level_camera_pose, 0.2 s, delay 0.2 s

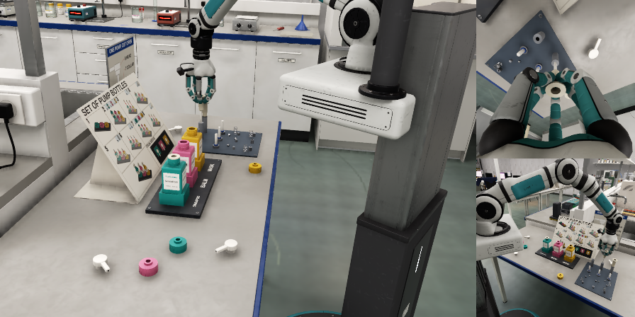R -117 476 1545, 0 100 0, 9 0 100, 14, tips 0 -15 146, 14 -4 146, 9 12 146, -9 12 146, -14 -4 146. Base. Camera 633, 2 42 91, 100 -4 0
R471619636500600500509500600014t500500500i500500500m500500500r500500500l500500500 B500500500

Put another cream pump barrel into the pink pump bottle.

R470602624500600500509500600000t500519488i474508481m482478480r518477479l527507480
